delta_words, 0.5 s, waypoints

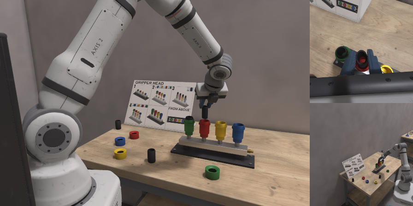R 205 211 841, -5 74 67, 100 -1 8, 23. Camera 432, 0 23 97, 100 2 0

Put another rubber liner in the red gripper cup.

R down 32 near 2 tipaway 0 close 2
